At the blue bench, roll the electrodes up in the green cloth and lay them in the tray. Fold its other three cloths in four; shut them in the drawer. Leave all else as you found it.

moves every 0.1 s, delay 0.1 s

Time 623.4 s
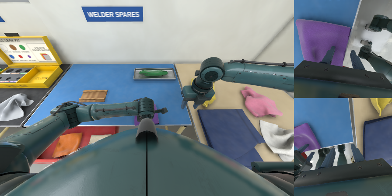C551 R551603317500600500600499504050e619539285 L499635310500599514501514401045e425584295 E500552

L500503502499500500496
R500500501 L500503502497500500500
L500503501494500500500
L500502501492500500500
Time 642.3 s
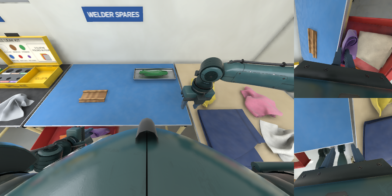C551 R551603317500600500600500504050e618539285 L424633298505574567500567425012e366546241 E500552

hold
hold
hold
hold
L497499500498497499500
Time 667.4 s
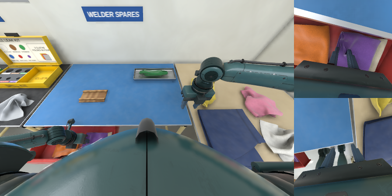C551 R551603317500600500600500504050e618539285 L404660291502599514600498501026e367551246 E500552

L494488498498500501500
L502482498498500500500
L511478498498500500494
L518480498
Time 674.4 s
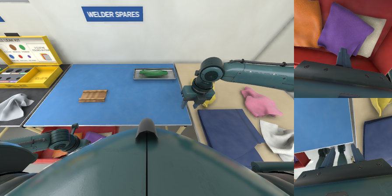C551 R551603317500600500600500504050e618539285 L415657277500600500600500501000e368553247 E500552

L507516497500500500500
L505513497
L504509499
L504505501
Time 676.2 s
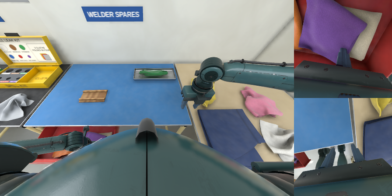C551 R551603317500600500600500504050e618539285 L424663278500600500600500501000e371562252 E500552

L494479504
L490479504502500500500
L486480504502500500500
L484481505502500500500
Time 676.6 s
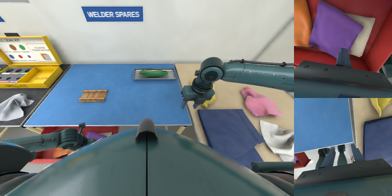C551 R551603317500600500600500504050e618539285 L422654280500600502600500501000e369556249 E500552

L484482506502500500500
L484483505502500500500
L483484505502500500500
L481485505502500500500
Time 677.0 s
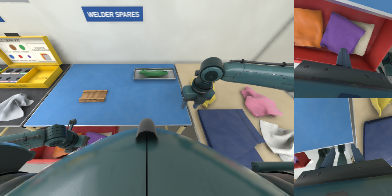C551 R551603317500600500600500504050e618539285 L415646282500600505600500501000e366547244 E500552

L480486505502500500500
L481488504
L483490503501500500500
L486493503501500500500
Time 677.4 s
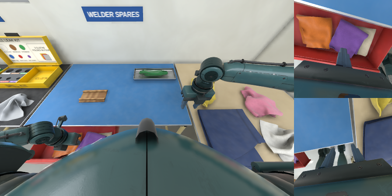C551 R551603317500600500600500504050e618539285 L407640284500600507600500501000e365539238 E500552

L490495502501500500500
hold
hold
L500500500
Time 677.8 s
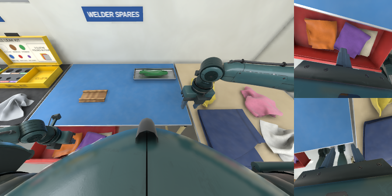C551 R551603317500600500600500504050e618539285 L403638285500600509600500501000e365535236 E500552

hold
L499500499
L496500495501500500500
L494500490502500500500
L491499483503500500500
L488499479505500500500
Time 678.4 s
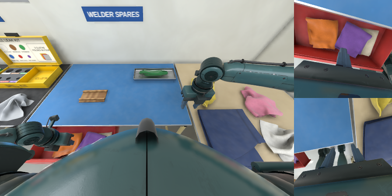C551 R551603317500600500600500504050e618539285 L401638282500599510600500501000e365533234 E500552

L488500477505500500500
L489500476505500500500e504483482
L491500476505500500500
L493499476506500500500
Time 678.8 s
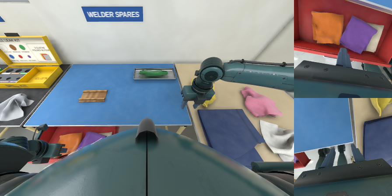C551 R551603317500600500600500504050e618539285 L396638273500599517600500501000e367525227 E500552

L494501474507500500500
L494504472509500500500
L495507473511500500500
L496509476511500500500
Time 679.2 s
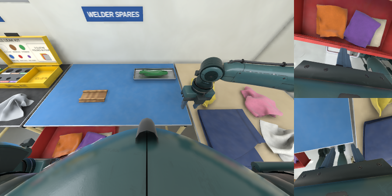C551 R551603317500600500600500504050e618539285 L394638262500596528600500501000e369521218 E500552

L499513484510500500500
L500515491508500501500e509522474
L497514496505500502500e494511511
L500512500504500501500e482503541
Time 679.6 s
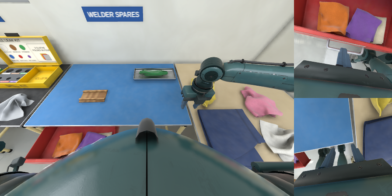C551 R551603317500600500600500504050e618539285 L393643255499591542600500502000e374528202 E500552

L505511503504501499500e483506544
L505510503504500498500e489510533
L502510501503500499500e492510528
L503510501503500500500e493513530
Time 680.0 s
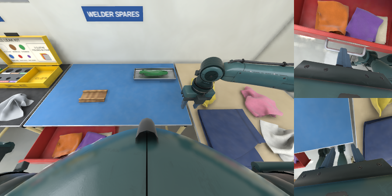C551 R551603317500600500600500504050e618539285 L393649255500588548600500501000e367531220 E500552

L502507501
L501503501501500500500
L500500500
hold
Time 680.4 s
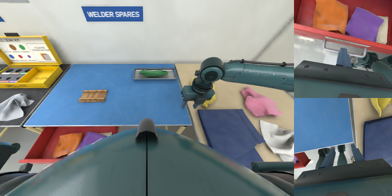C551 R551603317500600500600500504050e618539285 L394651255500587550600500501000e366534225 E500552

hold
hold
L501501504
L502502508
L503502512e500504510
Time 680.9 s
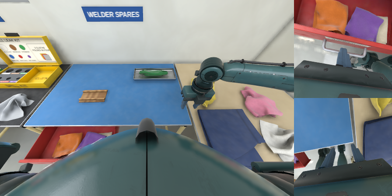C551 R551603317500600500600500504050e618539285 L394651256500587550600500501000e366534225 E500552

L503502515e499504512
L503502516e500504510
Re500500501 L502501517e499503509
Re500500501 L502500520e499503509
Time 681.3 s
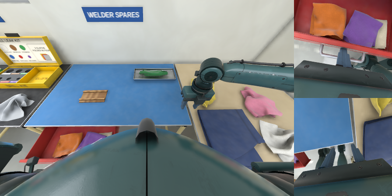C551 R551603317500600500600500504050e618539285 L395653261499587550600500501000e366536229 E500552

L502500520
L502500519
L502500519
L502499520
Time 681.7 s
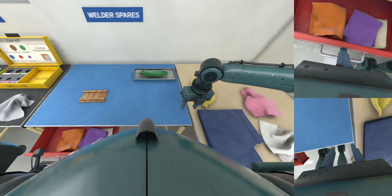C551 R551604317501600500600499504050e618540285 L396653269499587550600500501000e365537232 E500552

L502499519
L502499520
L501499520
L501499520
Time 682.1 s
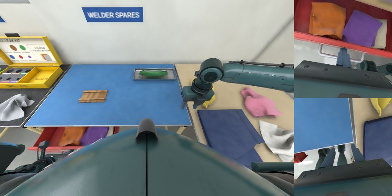C551 R551604317500600500600499504050e618539285 L396653276499587549600500501000e365539234 E500552

L501499519
L502500519501500500500
L502500520
L502499520
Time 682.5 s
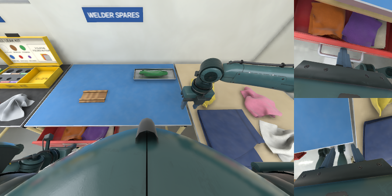C551 R551604317500600500600500504050e618539285 L396653284499587550600500501000e365540236 E500552

L501499520502500500500
L501499520
L501499519
L501499517
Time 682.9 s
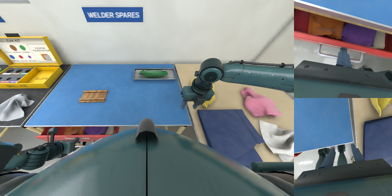C551 R551604317501600500600499504050e618539285 L397653292499586551600500502000e365542239 E500552

L501499515
L501500512e500503502
L500500509e501504500
hold
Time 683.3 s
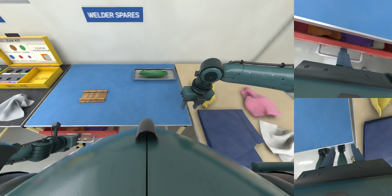C551 R551603317500600500600500504050e618539285 L397652298499586551600500501000e366543241 E500552

hold
hold
L500500504
L500500507
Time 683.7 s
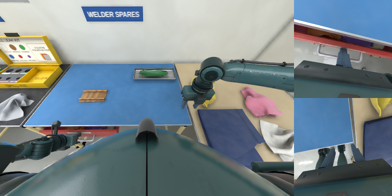C551 R551603317500600500600500504050e618539285 L397652299499586551600500501000e366544241 E500552

L500500509
L500500508
L500500507
L500500506
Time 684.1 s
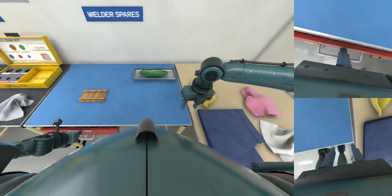C551 R551603317500600500600500504050e618539285 L397652302499586551600500501000e366544243 E500552

L500500504
L499500503
L499500502
L500500502
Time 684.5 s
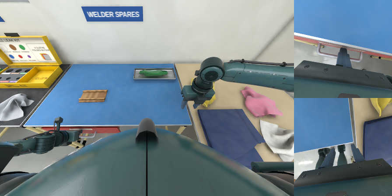C551 R551603317500600500600500504050e618539285 L397652304499586551600500501000e366545243 E500552

hold
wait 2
L500500501
L500500502
L500500503
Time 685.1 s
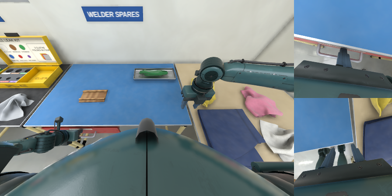C551 R551603317500600500600500504050e618539285 L397652304499586551600500501000e366545244 E500552

hold
L500500504
hold
hold
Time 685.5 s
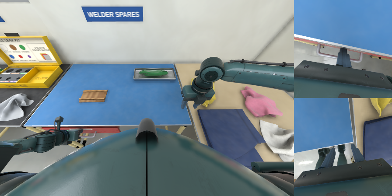C551 R551603317500600500600500504050e618539285 L397652304499586551600500501000e366545244 E500552

L500498498501500500510
L500495491501500500513
L499490482499501500500
L498485478496500500514
